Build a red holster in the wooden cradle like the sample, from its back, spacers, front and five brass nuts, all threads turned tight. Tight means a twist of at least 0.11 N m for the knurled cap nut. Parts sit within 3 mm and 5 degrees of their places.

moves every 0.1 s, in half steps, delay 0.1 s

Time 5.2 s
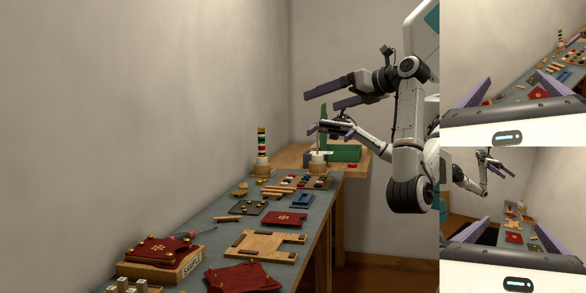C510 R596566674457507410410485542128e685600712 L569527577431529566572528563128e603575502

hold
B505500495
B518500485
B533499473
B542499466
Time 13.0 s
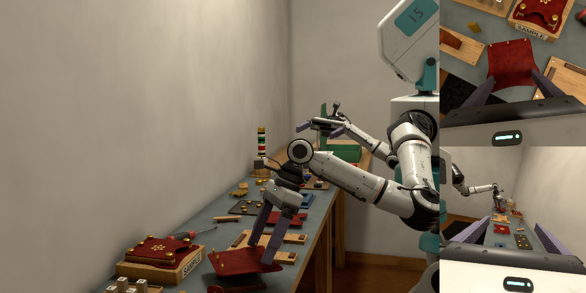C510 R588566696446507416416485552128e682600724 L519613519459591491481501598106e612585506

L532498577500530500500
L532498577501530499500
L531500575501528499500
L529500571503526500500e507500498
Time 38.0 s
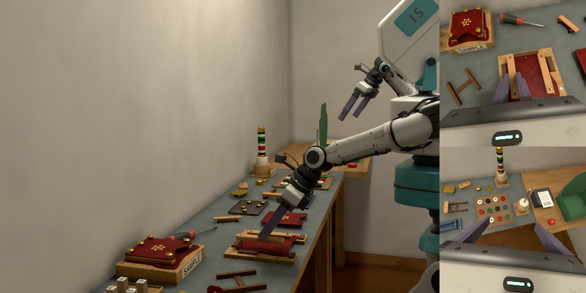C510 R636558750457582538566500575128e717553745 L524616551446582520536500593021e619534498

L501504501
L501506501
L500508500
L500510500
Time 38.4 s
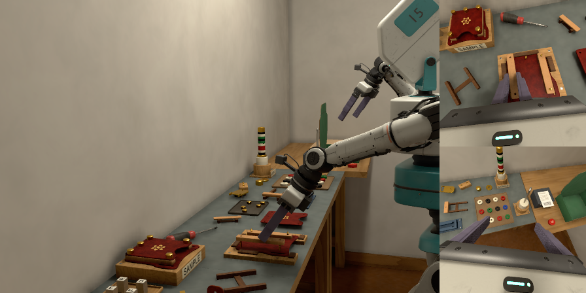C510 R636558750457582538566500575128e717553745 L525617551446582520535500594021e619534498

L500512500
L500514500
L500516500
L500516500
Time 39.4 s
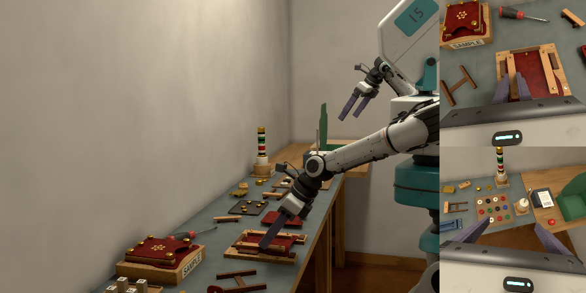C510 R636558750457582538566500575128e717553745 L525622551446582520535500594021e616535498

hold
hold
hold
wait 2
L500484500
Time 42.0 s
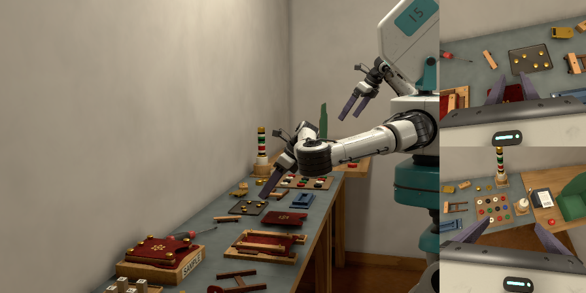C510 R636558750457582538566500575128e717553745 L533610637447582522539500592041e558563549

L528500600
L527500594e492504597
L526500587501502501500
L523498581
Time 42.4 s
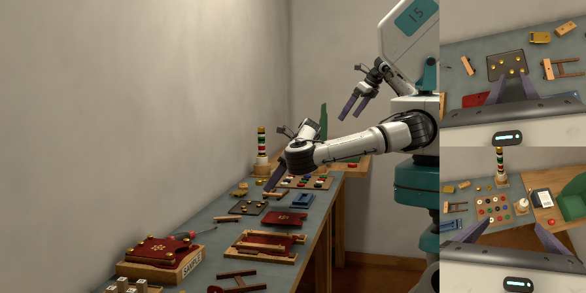C510 R636558750457582538566500575128e717553745 L539610660447582522539500592041e554566573

L521500577501502499500
L518500572
L516502565
L513504556501502501500
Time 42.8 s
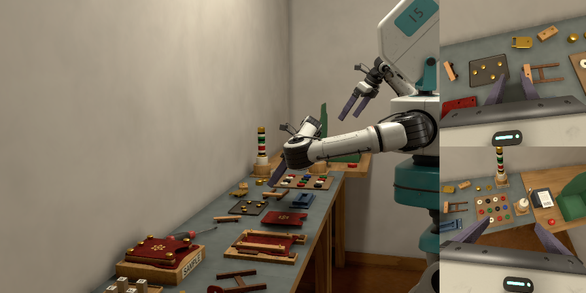C510 R636558750457582538566500575128e716553745 L543610677448582523540500592041e556566591

L510506548
L507504534
L503502514
L500500503
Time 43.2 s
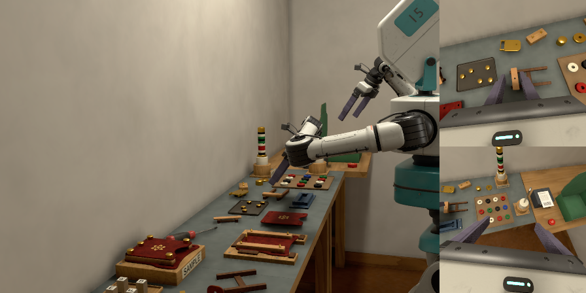C510 R636558750457582538566500575128e716553745 L546611687448582523541500591041e559567601

hold
hold
L500520500500502500500
L501538499
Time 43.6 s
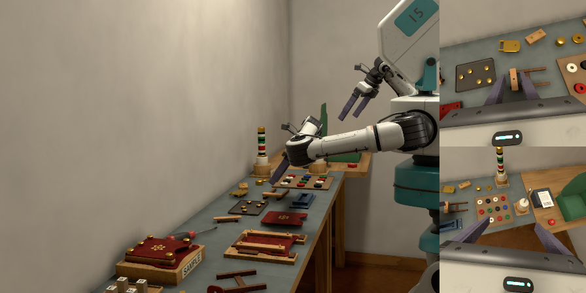C510 R636558750457582538566500575128e717553745 L546612688448582524541500591041e560567601

L500542500500502500500
L500534500
L500528500
L500522500
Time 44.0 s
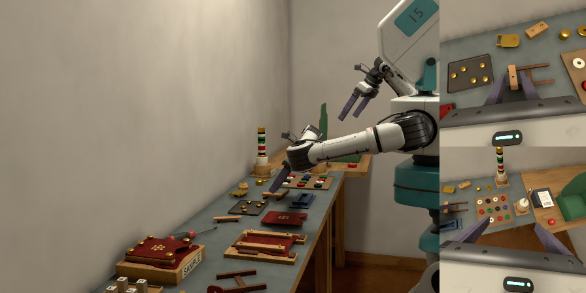C510 R636558750457582538566500575128e717553745 L546620688448582524542500591041e560571600

L501512501
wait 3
L500500500500500500469
hold
hold
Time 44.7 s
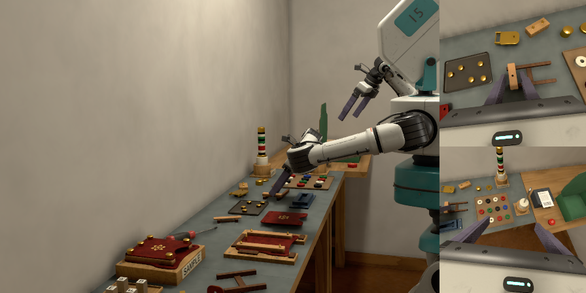C510 R636558750457582538566500575128e717553745 L546623688448582524542500591041e560572600

hold
hold
hold
L500486500
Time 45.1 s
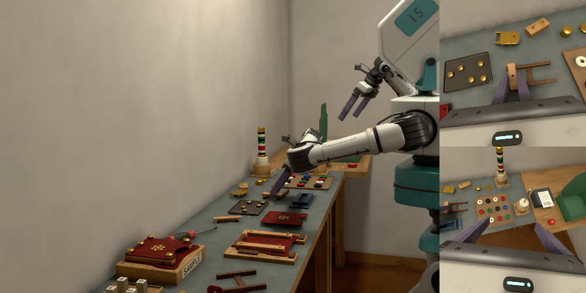C510 R636558750457582538566500575128e717553745 L546623688448582524542500591021e560572600

L500460500
L497444489500496500500
L490446469500488500500
L484460450500480500500
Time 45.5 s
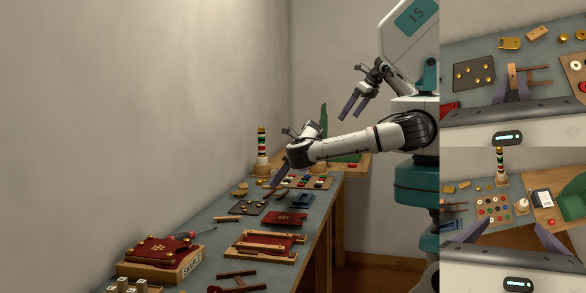C510 R636558750457582538566500575128e717553745 L546614686447582523540500592021e560569600

L478476433499474499500e488482472
L476490423499470499500e485474464
L476496417500466500500e483464460
L474500413499464501500e484466455
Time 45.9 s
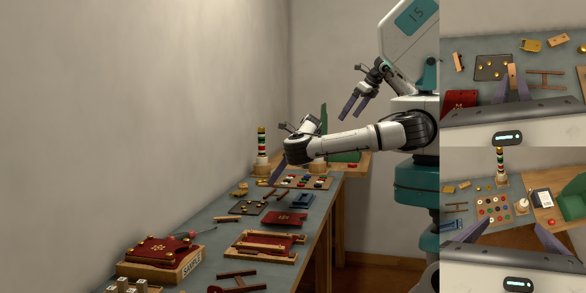C510 R636558750457582538566500575128e717553745 L541609671444582512520500598021e556564593

L474500410497464500500e487462455
L474502408499464499500e490458455
L474500408499462499500e491464451
L476500409499462499500e494466454
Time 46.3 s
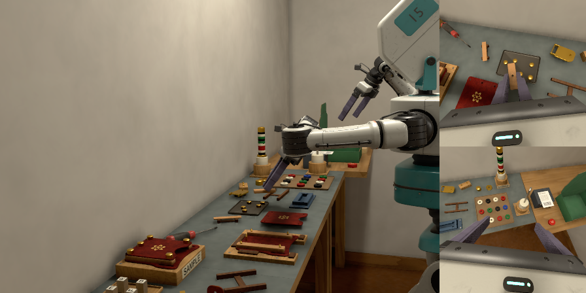C510 R636558750457582538566500575128e717553745 L535609650442582496492500600021e553556583

Re501500501 L476500409499464499500e497460453
L476500409499464499500e500468448
L477500407500462500500e502474448
L477500407499462501500e504484452
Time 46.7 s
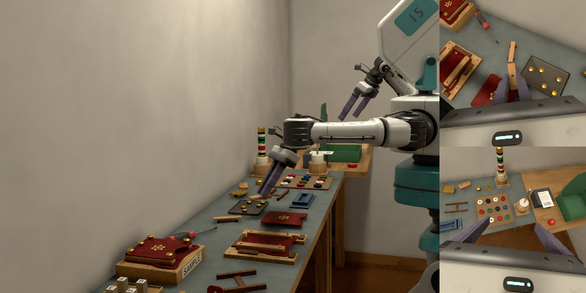C510 R636558750457582538566500575128e717553745 L529609630447582480464500593021e553548571

L476498409497464500500e505498450
L476500409499464499500e508502447
L477500410500464500500e510502452
L479498412499464501500
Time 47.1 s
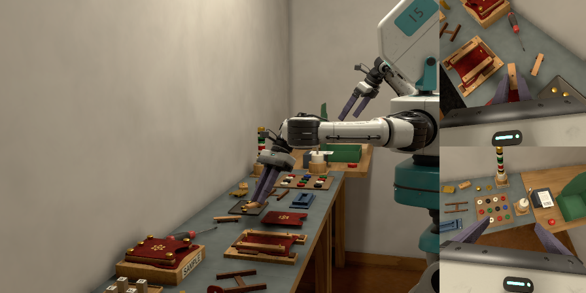C510 R636558750457582538566500575128e717553745 L524609609455582466439500580021e554546559

L479498414499464501500
L480502419499468499500
L482500426500470500500
L485500431499472501500
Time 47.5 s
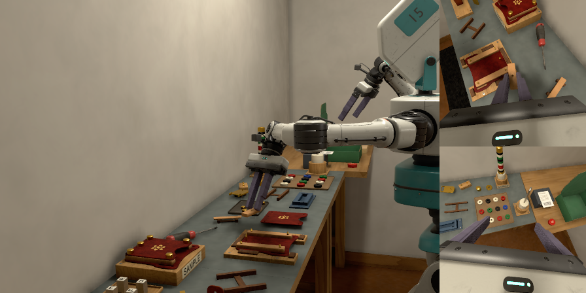C510 R636558750457582538566500575128e717553745 L520609590465582455421500561021e557547549

L485500437499474501500
L485502442500476500500
L488504448500478500500
L490508455500482500500
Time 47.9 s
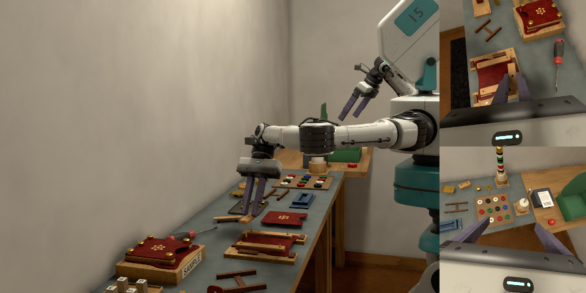C510 R636558750457582538566500575128e717553745 L516609576475582449410500544021e559548542

L490516461500484500500
L493522472499490501500
L498528487499496501500
L500524500
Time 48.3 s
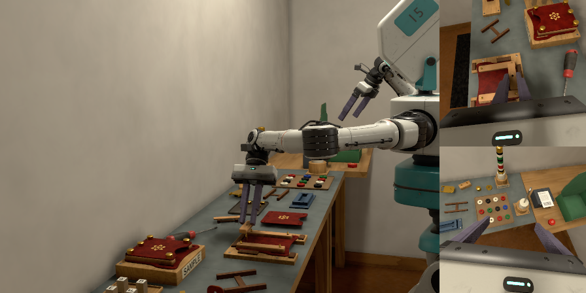C510 R636558750457582538566500575128e717553745 L515613569480582446406500535021e561550539

L500512503
hold
hold
L499502499
L496504499501500499500
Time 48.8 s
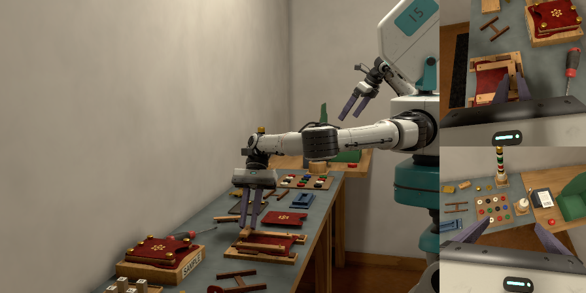C510 R636558750457582538566500575128e717553745 L515616569480582446406500535021e561551539

L499506499
L500508500
L500510500
L500510500
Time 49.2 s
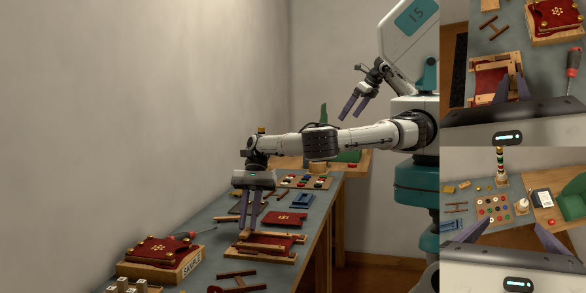C510 R636558750457582538566500575128e717553745 L514617569480582446406500535021e561551539

L500514500
L500518500e496498504
L500516500
L499512501
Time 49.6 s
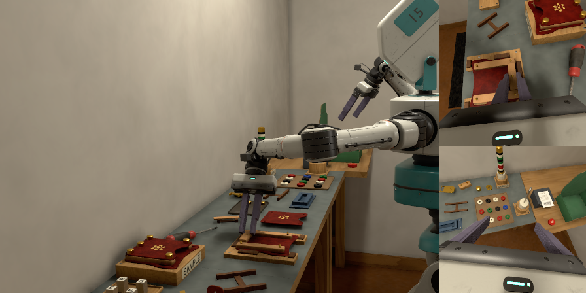C510 R636558750457582538566500575128e717553745 L514620569481582446406500535021e560551539

hold
L500502500
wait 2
L500502500500500500540
L500502500500500500540
L500502500499500499540
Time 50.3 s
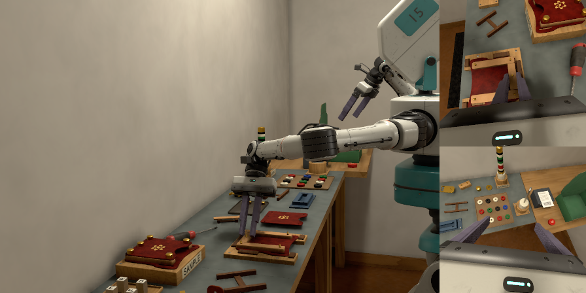C510 R636558750457582538566500575128e717553745 L514622569480582446406500535021e560551540

L500502500499500499540
L500502500500500500540
L500500500500500500540
L500498500500500500540
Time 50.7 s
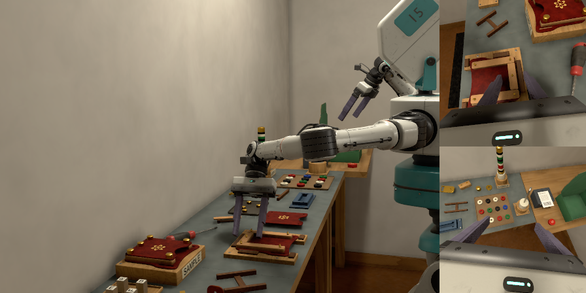C510 R636558750457582538566500575128e717553745 L514622569480582446406500535061e560551540

L500500500500500500540
L500500500500500500540
L500500500500500500540
L500500500500500500540
L500500500500500500533
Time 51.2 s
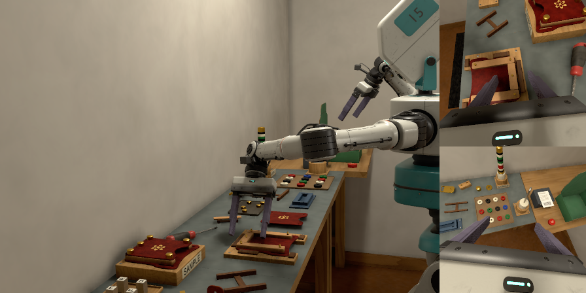C510 R636558750457582538566500575128e717553745 L514622569481582446406501535095e560551540

hold
hold
hold
hold
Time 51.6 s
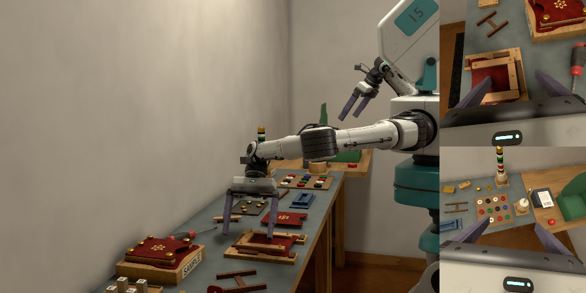C510 R636558750457582538566500575128e717553745 L514622569481582446406501535128e560551540

L500486500
L500462500
L506450508500508500500
L513456521501520499500
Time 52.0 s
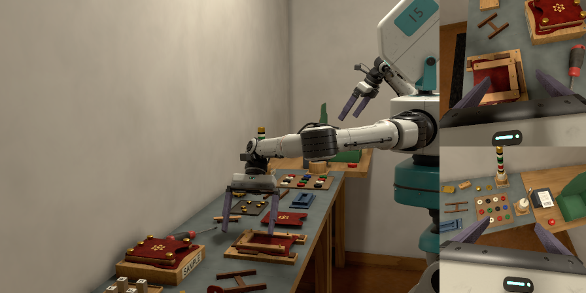C510 R636558750457582538566500575128e717553745 L514618569481582446406500535128e560551539

L518468533503532497500
L523482543501538496500
L527492547501542496500
L529496551503544494500
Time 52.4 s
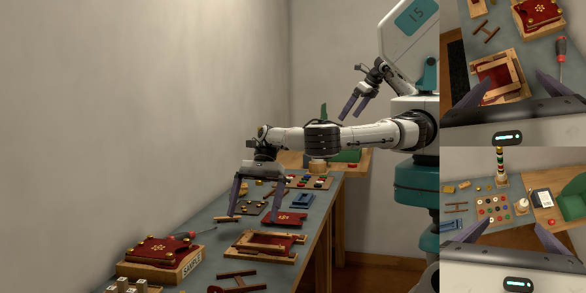C510 R636558750457582538566500575128e717553745 L518611576471583453416502555128e562549537

L532500554503548494500
L533502555503550494500
L535502557504550493500
L535502560504552493500e503494500
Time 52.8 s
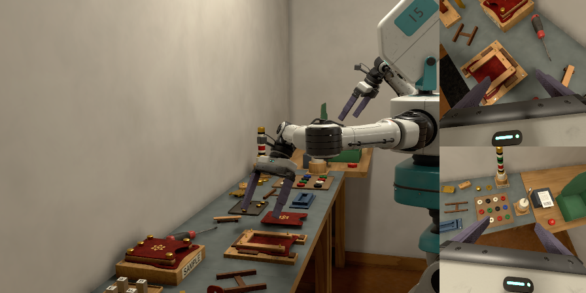C510 R636558750457582538566500575128e717553745 L525610588459585467442503581128e562549536

L536502558503550494500e501492499
L536500558503548494500e500494500
L536500555503546494500
L534502551503544494500
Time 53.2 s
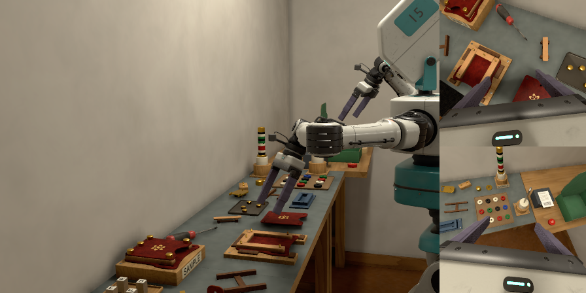C510 R636558750457582538566500575128e717553745 L533611601454588486478503597128e562547536

L530502547503542494500
L527502544503538494500
L527502542503534494500
L525502537503532497500
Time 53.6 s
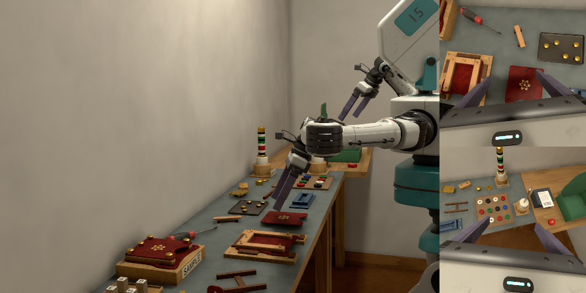C510 R636558750457582538566500575128e717553745 L540611612455589502510502599128e562547536

L522506532503528497500
L518514525501522496500
L512514517500514497500
L504506507501506499500
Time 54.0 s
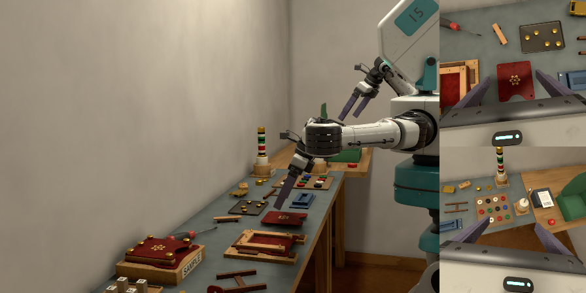C510 R636558750457582538566500575128e717553745 L545613619460591513531501595128e562548536

L501502501
hold
hold
L498518496
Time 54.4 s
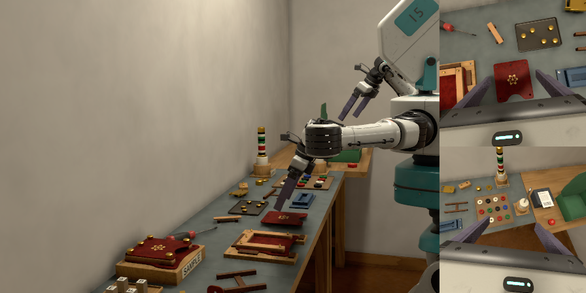C510 R636558750457582538566500575128e717553745 L546613620460591514534500594128e562548536

L498538493500498500500
L497540494
L499534499
L501530499e497504503
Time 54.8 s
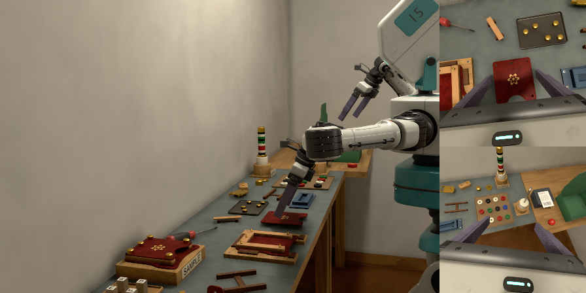C510 R636558750457582538566500575128e717553745 L546620619460591514533500594128e562550536

L501524499e499500504
hold
L500502500
hold
